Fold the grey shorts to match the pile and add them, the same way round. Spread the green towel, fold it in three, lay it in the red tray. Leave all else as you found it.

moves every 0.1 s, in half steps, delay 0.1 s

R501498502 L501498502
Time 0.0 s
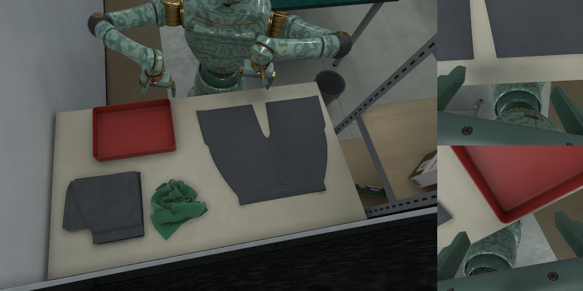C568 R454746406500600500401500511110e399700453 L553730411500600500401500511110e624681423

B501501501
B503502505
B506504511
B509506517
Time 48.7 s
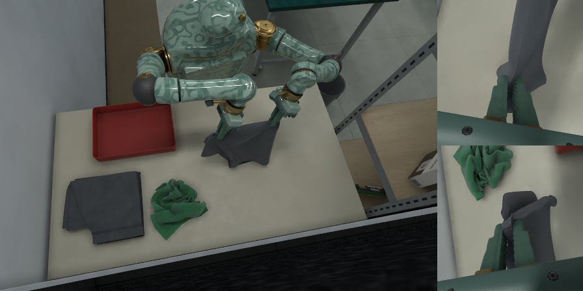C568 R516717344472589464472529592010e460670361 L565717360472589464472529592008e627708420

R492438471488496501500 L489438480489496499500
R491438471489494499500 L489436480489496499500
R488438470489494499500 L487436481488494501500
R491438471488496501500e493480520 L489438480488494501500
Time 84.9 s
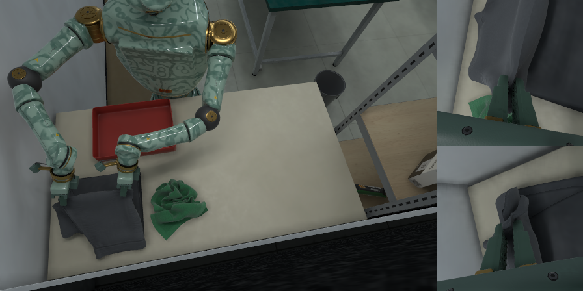C568 R379745288475582449483548586010e356688378 L429745298475582449484548586007e506711360

R494530534513500501500 L494530534513500503500
R494530534513500501500 L493530535513500501500
R494530534511500501500 L494530534513500501500
R494530534511500503500 L494530534513500501500
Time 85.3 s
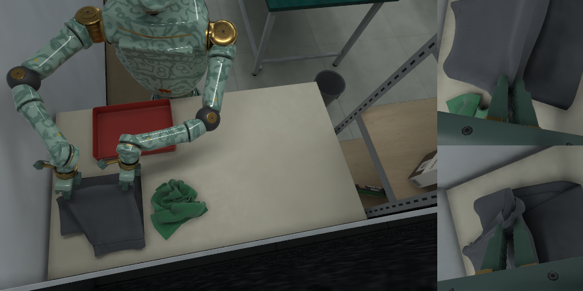C568 R378751295474586457483540590010e354689379 L428752305473586457483540590007e506715362

R494530534511500503500 L496532532511500503500
R493530531511500501500 L494532533511500503500
R495530528511500501500 L495530530511500501500
R497520519 L497518519
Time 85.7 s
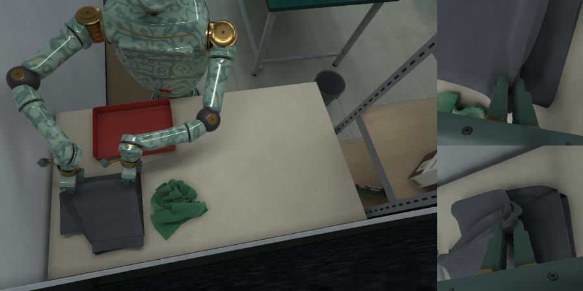C568 R376759303472589465482531593010e352691380 L427760312472589465482531593007e507719363

hold
hold
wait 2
R500508515504500501500 L500510515504500501500
R498520525507500502500 L498520525507500502500
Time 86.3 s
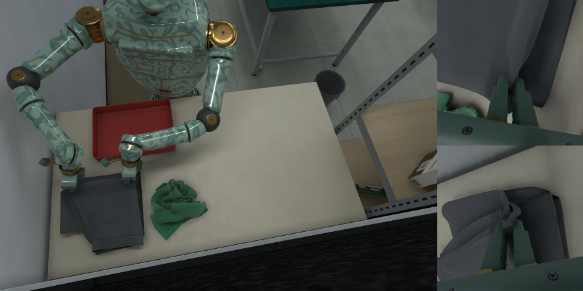C568 R376761304472590466482530594010e352692380 L426761314472590466482530594007e507720363

R499526527507500502500 L499526529507500502500
R498522525506500500500 L498522525506500500500
R500520523506500500500 L499522521506500500500
R499518519506500500500 L499518519506500500500
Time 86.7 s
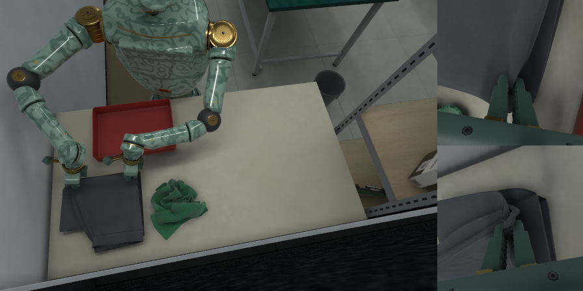C568 R375765308471591470482525595010e351693381 L426766318471591470482526595007e507724365

R500518516506500500500 L500518516506500500500
R500516515 L500516515
L499510511504500501500
R499502504
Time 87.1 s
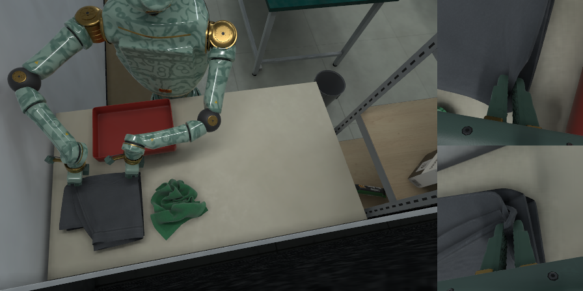C568 R375770312470592474481521596010e350694382 L426770322470592474482522596008e508726366

hold
hold
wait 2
R499492504 L499498504
R500488506500500500510 L498492509500500500510
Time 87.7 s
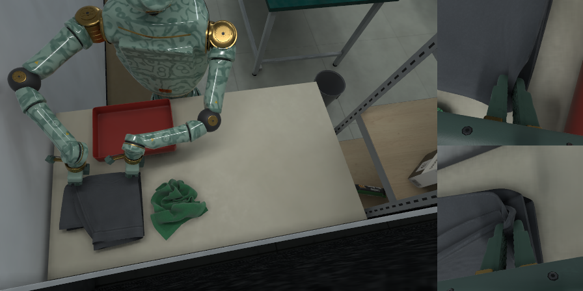C568 R375770313470592474481521596010e350695382 L426770322470592474482521596008e508726366

R499490511500500500508 L499492513
R497494513502502501523 L499494513500500500518
R497494513 L499494513
R500492515500500500518 L499492513
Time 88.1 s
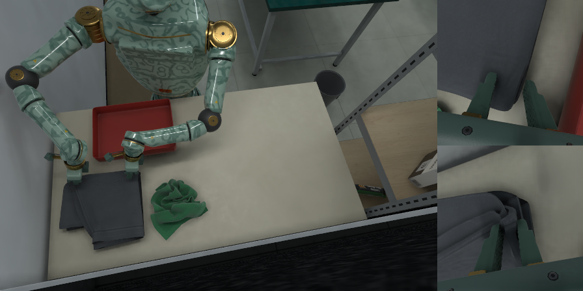C568 R374769315470592474482521596020e349693383 L425769324470592474482521596036e508726366

R502482516 L500482515
R504470515 L505470517500500500504
R510460514 L510460516
R514454513500500500504 L514454513
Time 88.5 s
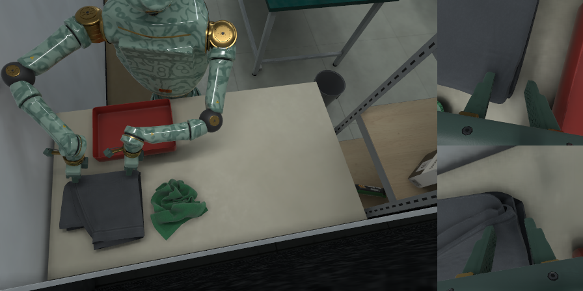C568 R375764318470592474482521596038e347691384 L426764328470592474482521596040e509725365

R517456510 L517454508e517472485
R516460506502500501500 L516458504502500499503
R520462505 L517464504504500501500
R520464505504500501500 L519464503
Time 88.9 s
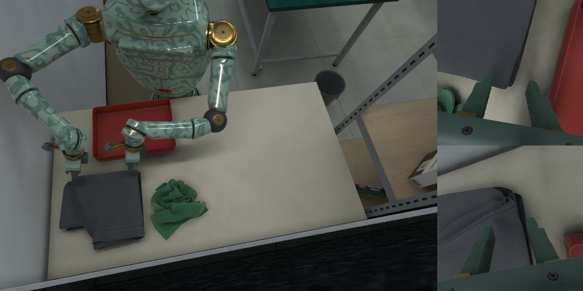C568 R378755320470592475482520596042e347686385 L429755329470592475482521596043e513720363

R522464505504500501500 L522464505504500501500
R522468505504500501503 L522468505
R515480502 L513480503
L504492501502500499500
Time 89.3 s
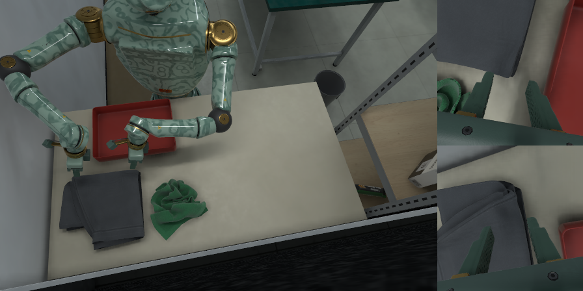C568 R383748320469592477482518597045e349681383 L433749330469592477482518597043e517716361

R498498501
hold
hold
hold
hold
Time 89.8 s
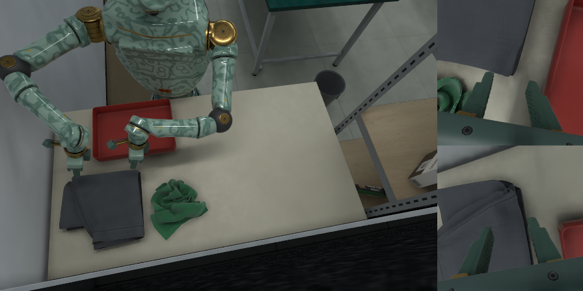C568 R383748320469592477482517597045e350681383 L434748330470593478482517597043e517716361

hold
R500500500 L500500500
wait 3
B500501504
B500505514
B499509529
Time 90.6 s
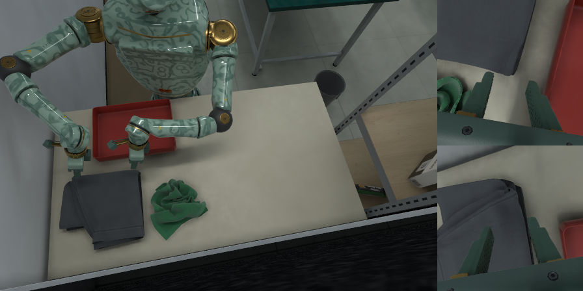C568 R383748320469592477481518597045e350681382 L434749330470593478481517597043e518716361

B498514544
B498518557
B498521566
B497523571
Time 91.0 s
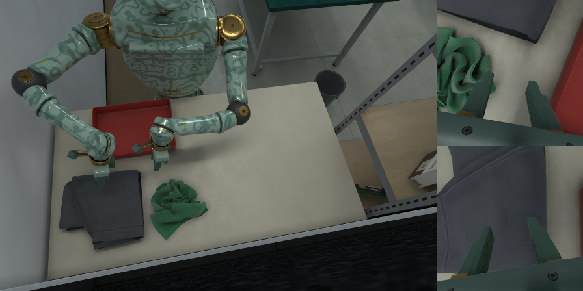C568 R411748311473592473468518593045e366681370 L459748328473593473468517593043e535716369

B497524573
B497523571
B498521565
B498518555
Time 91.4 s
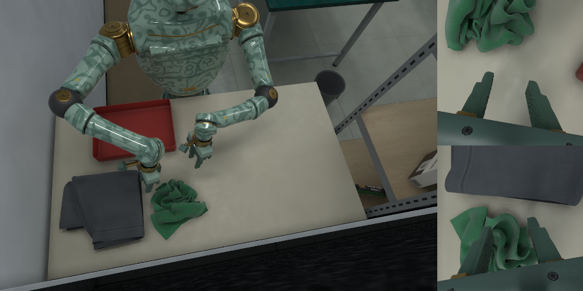C568 R453748305479592468449517584045e397681353 L497749332479593468449517584043e562716388

B499513543
B499509529
R496500501 B500504513
hold
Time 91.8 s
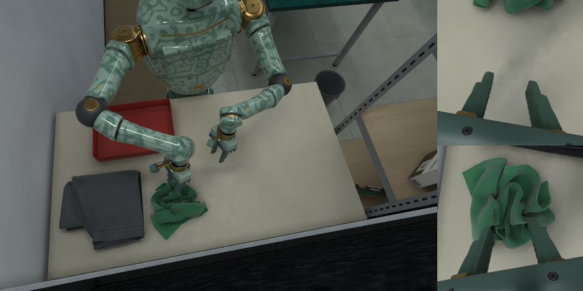C568 R476748305483592466440517578045e417681346 L517748337483593466440517578043e577716402

hold
hold
hold
R497498490496514493500 L516496506499506502503
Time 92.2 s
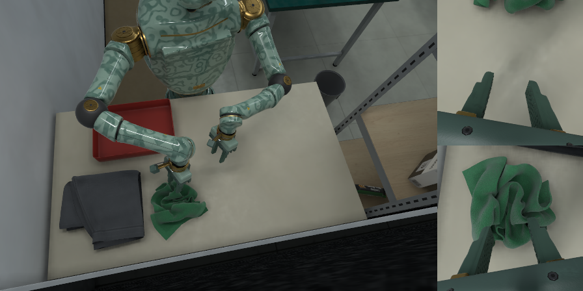C568 R476748305483592466440517578045e418681346 L517749337483593466440517578043e577716402

R492500477493526487500 L528492511497514505505
R491500471490532484500 L536490513498518507500
R492502471490532484500 L536490513498516507500
R491502471491532482500 L535490514497516505500
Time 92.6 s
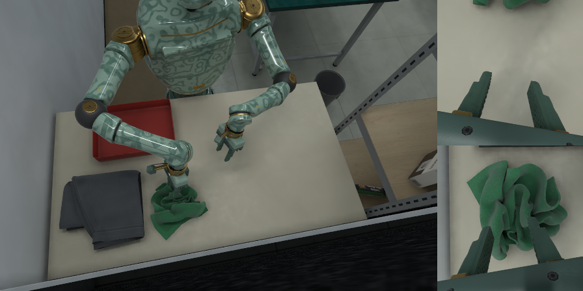C568 R475749301484592464454525585045e417683346 L522747339478592466446517582048e583717406

R491502473491532482500 L535490514497516505503
R491502473492530484500 L535492514498514507500
R493504475492530484500 L535492514496514507500
R493504475492530484500 L535492514495514505500
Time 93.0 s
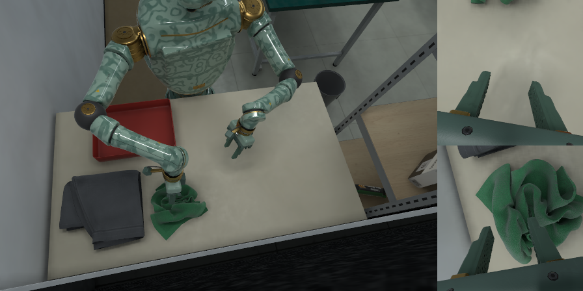C568 R473749294488592462481536592045e415686346 L530745342469589467455517588051e590719412

R493504475492530484497 L535490514497512505504
R493504475494530483500 L533490514498510507500
R493506475493530481500 L533490514498510507500
R493506475493530481500 L535492514495510505500
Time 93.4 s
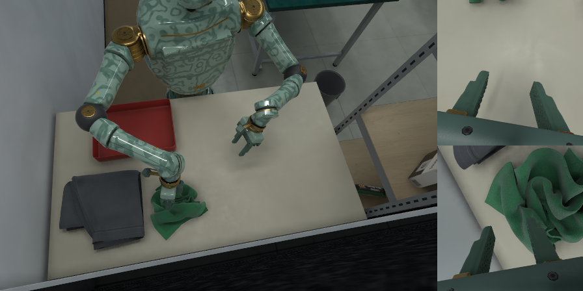C568 R472751289491591460507541591042e414689346 L537743345462587468463518591055e596720417

R494506477494528483500 L533492514495508505504
R494506477494528483500 L533490514496506507500
R494506477495528481500 L533490514498506507500
R494508477495528481500 L533492514498504507500
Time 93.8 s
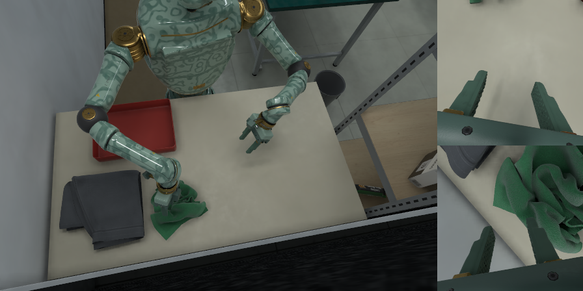C568 R470752284494590458532542585042e413693346 L544742348457584467467519592059e601721424

R494508479495528483500 L533492514498502507503
R497508480495526483500 L533492514496502507500e516510529
R496508478495526481500 L533490514496500507500e514510529
R496512478495528481500 L531492515496500507500
